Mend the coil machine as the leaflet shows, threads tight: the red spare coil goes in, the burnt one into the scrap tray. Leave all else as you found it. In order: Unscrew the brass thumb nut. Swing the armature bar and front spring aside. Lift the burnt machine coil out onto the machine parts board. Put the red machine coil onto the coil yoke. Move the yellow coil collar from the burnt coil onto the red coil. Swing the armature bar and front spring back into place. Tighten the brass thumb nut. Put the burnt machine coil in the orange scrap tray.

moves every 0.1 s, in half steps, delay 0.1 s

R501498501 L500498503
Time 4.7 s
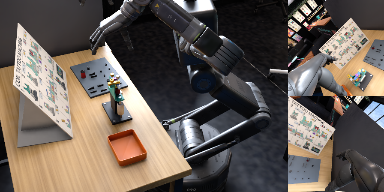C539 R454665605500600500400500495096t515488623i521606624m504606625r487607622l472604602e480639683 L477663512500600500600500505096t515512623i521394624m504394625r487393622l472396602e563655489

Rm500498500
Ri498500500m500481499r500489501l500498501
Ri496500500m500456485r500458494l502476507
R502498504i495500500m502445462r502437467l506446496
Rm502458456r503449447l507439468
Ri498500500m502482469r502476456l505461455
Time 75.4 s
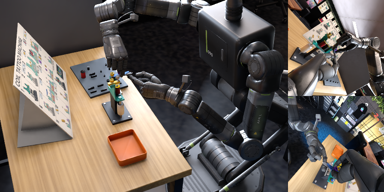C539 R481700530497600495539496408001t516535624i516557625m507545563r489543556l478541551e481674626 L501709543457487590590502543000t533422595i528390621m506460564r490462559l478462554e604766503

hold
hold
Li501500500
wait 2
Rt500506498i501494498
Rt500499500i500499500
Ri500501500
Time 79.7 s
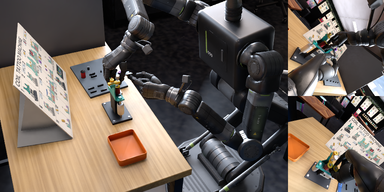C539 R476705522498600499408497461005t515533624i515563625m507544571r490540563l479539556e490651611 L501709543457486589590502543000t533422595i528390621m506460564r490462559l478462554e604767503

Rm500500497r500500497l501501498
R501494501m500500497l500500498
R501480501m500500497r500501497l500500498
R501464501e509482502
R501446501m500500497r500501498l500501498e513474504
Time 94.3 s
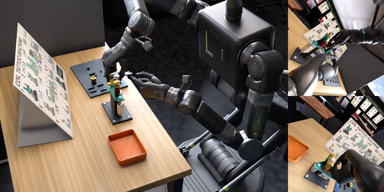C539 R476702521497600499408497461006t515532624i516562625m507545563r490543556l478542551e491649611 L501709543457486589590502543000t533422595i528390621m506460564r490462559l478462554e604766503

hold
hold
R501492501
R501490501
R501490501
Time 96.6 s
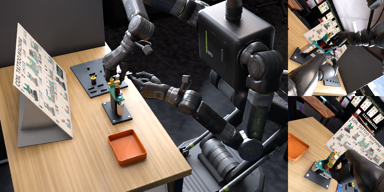C539 R476706522497600499408497461006t515532624i516562625m507545563r490543556l478542551e490651611 L501709543457486589590502543000t533422595i528390621m506460564r490462559l478462554e604766503

hold
hold
R501500501
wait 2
Rt501503500i501495499
Rt500501500i500499500
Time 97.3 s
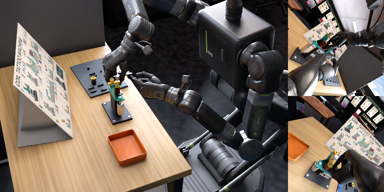C539 R476706522497600499408497461006t515532624i515562625m507545563r490543556l478542551e490651611 L501709543457486589590502543000t533422595i528390621m506460564r490462559l478462554e604766503

Rt500499500i500501500
Rt500499500i500502500
Rt500498500i500503500
Rt500498500i500503500
Rt500498500i500503500
Ri500503500m500500501
Rt500499500m500499503r500499502l500499501
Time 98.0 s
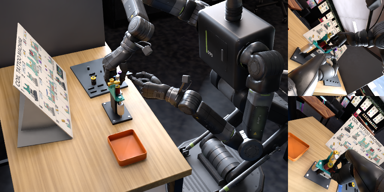C539 R476706522497600499408497461012t515529624i515566625m507545563r490543556l478542551e490651611 L501709543457486589590502543000t533422595i528390621m506460564r490462559l478462554e604766503

Ri500501500
R501486501t500498500i500501500l500500501
R501464501r500500501l501500501
R501436501t500498500m500500504r500500503l501498503e513474506
R499414504t500498500i500501500m500500506r500500504l501498503e517466511
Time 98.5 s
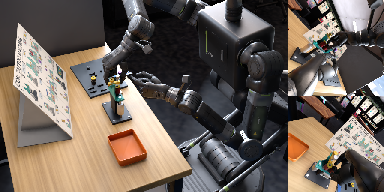C539 R476703522497600499408497461014t515527624i515568625m507544566r490542558l478541552e491649611 L501709543457486589590502543000t533422595i528390621m506460564r490462559l478462554e604766503

R488416525m500500506r500500504l501498503e514468526
R467440557m500500504r500500502l501499503e501486558
R450476587r500500502e490506585
R441506603m500500502r500500502e486520601
R444528606r500500502l500500502
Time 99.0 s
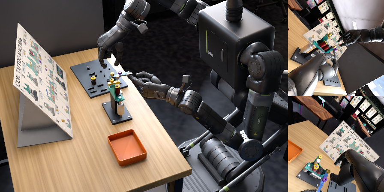C539 R471690530497600499408497461016t515525624i515569625m507543573r490542562l479538557e492646621 L501709543458486589590502543000t533422595i528390621m506460564r490462559l478462554e604766503

R452548600
R463568594r500499501
R471582585r500499501l500501501
R478588577e499552578
R481588572r500499501e505546572
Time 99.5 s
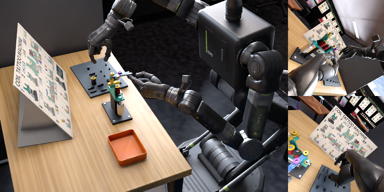C539 R459704555497600499408497461016t515525624i515569625m507543574r490541565l478539559e489658647 L501709543457487590590502543000t533422595i528390621m506460564r490462559l478462554e604766503

R484574559
R489554544
R495532526
R499514513500500500500
hold
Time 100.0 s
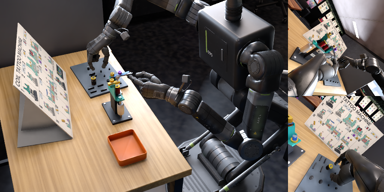C539 R455719567497600499408497461016t515525624i515569625m507543574r490540566l478539559e490665656 L501709543457487590590502543000t533422595i528390621m506460564r490462559l478462554e604766503

hold
hold
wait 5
R503498497
hold
hold
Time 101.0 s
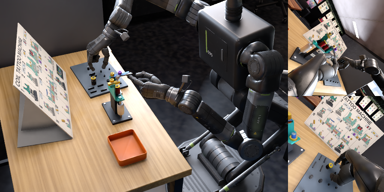C539 R455719567497600499408497461016t515525624i515569625m507543574r490540566l478539559e490665656 L501709543457487590590502543000t533422595i528390621m506460564r490462559l478462554e604766503

hold
R490508493
R478518485
R472526483
R477526484
R485524489
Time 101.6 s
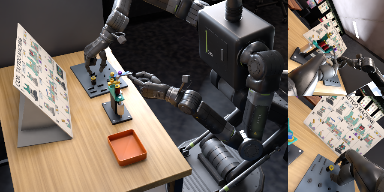C539 R452722565498600499408497461016t515525624i515569625m507543574r490540566l478539559e488666653 L501709543457487589590502543000t533422595i528390621m506460564r490462559l478462554e604766503

R494522495
R501520499
R503518500e499502499
R503512500
hold
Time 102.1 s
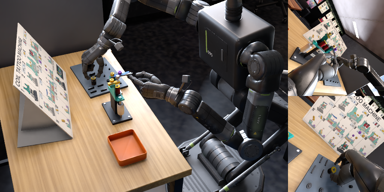C539 R450728563498600499408497461016t515525624i515569625m507543574r490540566l478539559e487669651 L501709543457487590590502543000t533422595i528390621m506460564r490462559l478462554e604766503

hold
Rt500501500i500498500
Rt500504500i500496500
hold
Ri500496500
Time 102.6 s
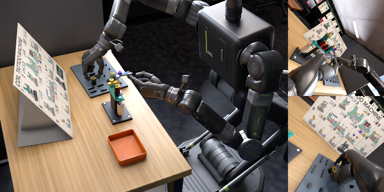C539 R450729563497600499408497461014t515526624i516567625m507543574r490540566l478539559e487669651 L501709543457487589590502543000t533422595i528390621m506460564r490462559l478462554e604767503

Rt500503500i500496500
Ri500496500
Rt500503500
Rt500501500
Rm500500498r500500499l501500499
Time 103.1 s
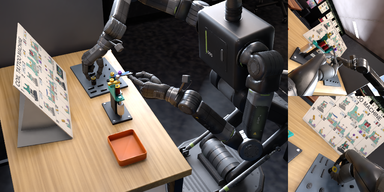C539 R450729563497600499408497461009t515530624i515563626m507543574r490540566l478539559e487669651 L501709543457487589590502543000t533422595i528390621m506460564r490462559l478462554e604767503

Ri500499499r500500498
Rl500500498
R501496499m500500499
R501492499t500502500i500498500
R501490499
R503488500
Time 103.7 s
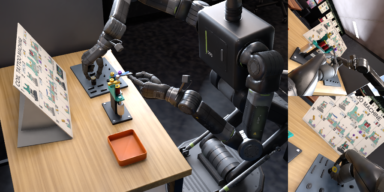C539 R450728563497600499408497461009t515530624i515563625m507544572r490540564l478539558e487668651 L501709543457487590590502543000t533422595i528390621m506460564r490462559l478462554e604767503

R503486500
R503484500t500503499i500497499m500500499
R503486500
R503488500
Ri500498500
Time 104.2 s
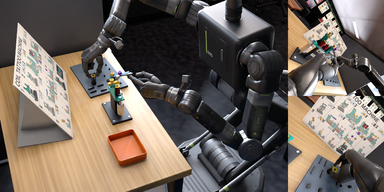C539 R450726563497600499408497461008t515530624i515562625m507544571r490540564l478539558e487668652 L501709543457487590590502543000t533422595i528390621m506460564r490462559l478462554e604766503

hold
hold
hold
hold
R503474500
R503446497
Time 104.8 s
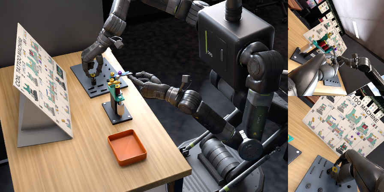C539 R450725563497600499408497461008t515530624i515563626m507544571r490540564l478539558e487667652 L501709543457487589590502543000t533422595i528390621m506460564r490462559l478462554e604767503

R507412490
R513398482e511450483
R524388465
R535392450
R544404431
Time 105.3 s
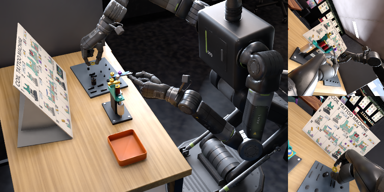C539 R452704559497600498408497461008t515530624i515563626m507544571r490540564l478539558e490656647 L501709543457487589590502543000t533422595i528390621m506460564r490462559l478462554e604766503

R550416421
R557432411e509448416
R562446405
R566464401
R566484401
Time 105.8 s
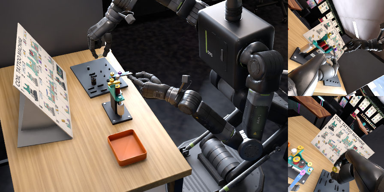C539 R463688542497600499408497461008t515530624i515563626m507544571r490540564l478539558e491647631 L501709543457487589590502543000t533422595i528390621m506460564r490462559l478462554e604766503

R560506408e512488410
R552526423e511494423
R533536452e505502453
R515536481
R503526500
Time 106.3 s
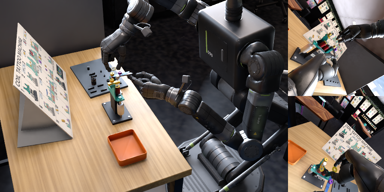C539 R476690522497600499408497461008t515530624i515562626m507544571r490540564l478539558e494644612 L501709543457486589590502543000t533422595i528390621m506460564r490462559l478462554e604766503

Rt499502500i501497499
hold
hold
hold
hold
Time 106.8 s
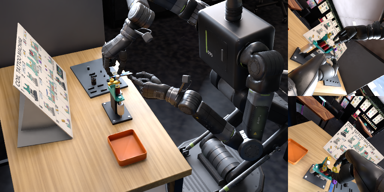C539 R476694522497600499408497461008t514530625i516562625m507544571r490540564l478539558e493645612 L501709543457486589590502543000t533422595i528390621m506460564r490462559l478462554e604766503

hold
hold
hold
R500498503
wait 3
R503516500t501503499i499499500
R504532496
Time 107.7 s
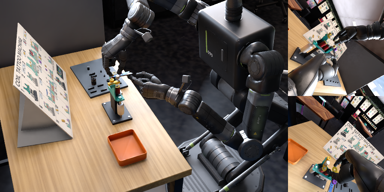C539 R476694522497600499408497461008t514530625i516562625m507544571r490540564l478539558e493645612 L501709543457486589590502543000t533422595i528390621m506460564r490462559l478462554e604766503

R504540496
R504534496
R503522497
R503512500t501501500i501497499
R501506501
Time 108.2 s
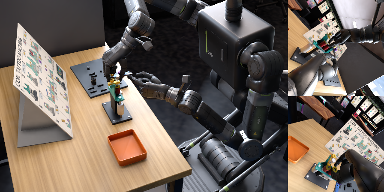C539 R476702521497600499408497461007t515531624i515563626m507544571r490540564l478539558e491649610 L501709543457486589590502543000t533422595i528390621m506460564r490462559l478462554e604766503

R501504501
R501502501
hold
hold
R500498503
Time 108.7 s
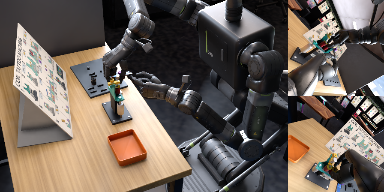C539 R476703521497600499408497461008t516530624i516562625m507544571r490540564l478539558e491649610 L501709543457486589590502543000t533422595i528390621m506460564r490462559l478462554e604766503

R500498506
R499498507
hold
R500498506
hold
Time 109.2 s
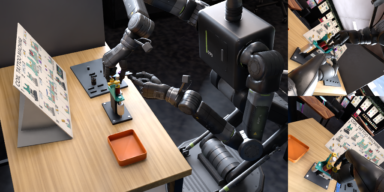C539 R476703521497600499408497461008t516530624i516562625m507544571r490540564l478539558e491649611 L501709543457486589590502543000t533422595i528390621m506460564r490462559l478462554e604766503

hold
R500498503
R500500503
R501500501
R501500499
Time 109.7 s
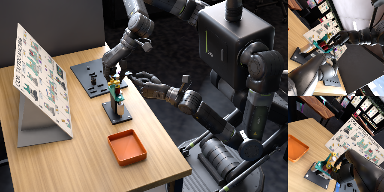C539 R476703522497600499408497461008t516530624i516562625m507544571r490540564l478539558e491650611 L501709543457486589590502543000t533422595i528390621m506460564r490462559l478462554e604766503

R503498497
hold
hold
Ri500499500
Rt500501500
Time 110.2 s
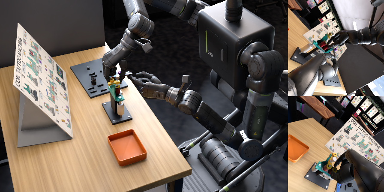C539 R476703521497600499408497461008t516530624i516562625m507544571r490540564l478539558e491650611 L501709543457486589590502543000t533422595i528390621m506460564r490462559l478462554e604766503

Rt500499500i500501500
Rt500498500i500501500
Rt500498500i500502500
Rt500497500i500503500
Rt500497500i500504500m500500501r500500501l500500501
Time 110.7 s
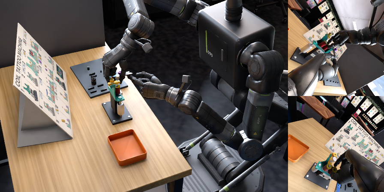C539 R476703521497600499408497461010t516528625i516563625m507544571r490540564l478539558e491650611 L501709543457486589590502543000t533422595i528390621m506460564r490462559l478462554e604766503

Rm500500502
Ri499502500r500500502l501500502
Rm499500502
Rt499500500
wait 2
R502476504t500503499i500498499e507486504
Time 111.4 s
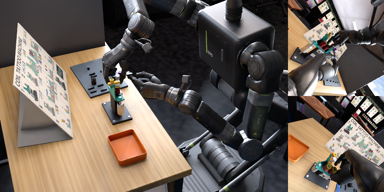C539 R476703521497600499408497461015t515525625i515567625m506543574r490540566l479539560e491650611 L501709543457486589590502543000t533422595i528390621m506460564r490462559l478462554e604766503

R503454506500496500500m500500499r500500499l500500499e510478509
R505442510500482500500t500502500i500499500m500500501r500500501l500500499
R506450514500464500500t500501500i500499500m500500499r500500499
R506466517500444500500r500500499l500500499
R506482517500428500500m500500498r500500498
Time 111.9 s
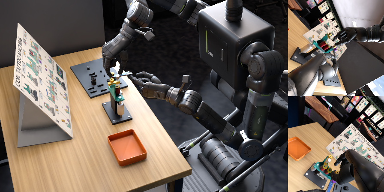C539 R477694523497600499415497447012t515528624i516566625m506543573r490540565l479539559e492647615 L501709543457486589590502543000t533422595i528390621m506460564r490462559l478462554e604766503

R508492515500418500500e476544562
R508494515500416500500l500500499e478546551
R508494515500418500500m500500499e481548539
R508496515500418500500e480554525
R509498517500418500500e481554512
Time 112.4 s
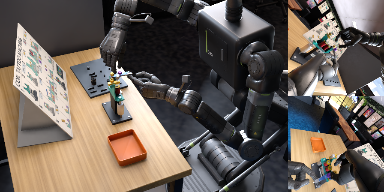C539 R478692526499600498465498406011t515529624i516565625m506543571r490540564l478539557e486656627 L501709543457487589590502543000t533422595i528390621m506460564r490462559l478462554e604766503

R508498515499418499500e483552498
R508498515500422500500e487544488
R508498512500428500500e489536474
R508496510499444501500e493524478
R506498508500462500500
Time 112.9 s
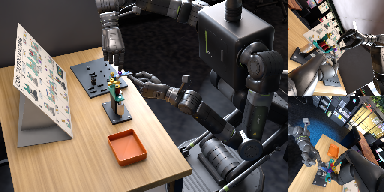C539 R480692530501600497527497404011t515529624i516565625m506543571r490540564l478539557e483667626 L501709543457487589590502543000t533422595i528390621m506460564r490462559l478462554e604767503

R504496504500480500500
hold
hold
hold
hold
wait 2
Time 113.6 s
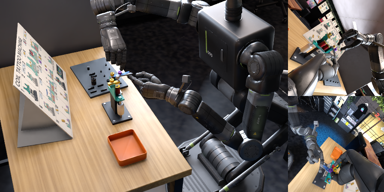C539 R480692530501600497539497408011t515529624i516565625m506543571r490540564l478539557e482669624 L501709543457487589590502543000t533422595i528390621m506460564r490462559l478462554e604766503

R503512500499504504500t500504499i500496499r500500499
R504524498497508506500t501509498i501492498m500500498r500501498l501501498
R506532500497508506500t501512497i501489497m500500497r500500497
R504528501497506506500t500496501i499504501m500500504r500500503l500500503
R503524500r500499503l500500502
R501522501t499490503i499509503r500501503l500500502 Li501500500
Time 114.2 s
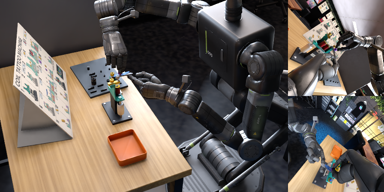C539 R481697530498600496535497406000t516537622i516557623m506543570r490540562l479540556e482671627 L501709543457487590590501543000t533422595i528390621m506460564r490462559l478462554e604766503

R501514499r500500501l500500501
Rr500500501
R503498500t500501500
Rt500505500i500496500
Rt500507500i500494500
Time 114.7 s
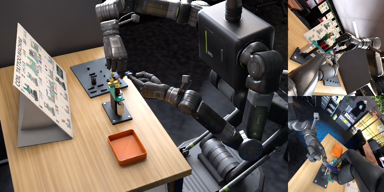C539 R480700530497600496534497406012t515528625i515566626m506543574r490540566l478539559e482673627 L501709543457487589590502543000t533422595i528390621m506460564r490462559l478462554e604766503

Ri500494500
Ri500496500
Rt500506498i501494498m500500499
Rt501511496i502489496m500500497r500500497l501500498
Rt501515495i502485495
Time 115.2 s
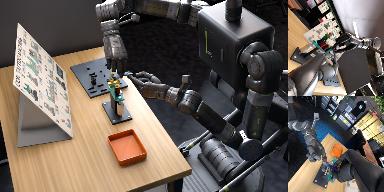C539 R480700530497600496534497406002t515534625i516559626m506543574r490540566l478539559e482673627 L501709543457487589590502543000t533422595i529390621m506460564r490462559l478462554e604766503

Rm500500497r500500497l501500497
Ri502487495m500500497r500500497
Rt501509497i502491497m500500497r500500497l500500498
Rt501505498i501495498m500500497r500500497l500500498
Rm500500497r500500497l500500498
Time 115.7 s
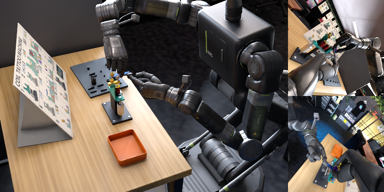C539 R481700530497600496534497406000t515535624i516558625m506544570r490540561l479540556e482673627 L501709543457487589590502543000t533422595i529390621m506460564r490462559l478462554e604766503

Rm500500497r500501498l500501498
hold
R503496500501504499500
R503494497501510496500m500501499r499502499
R503494494501520496500
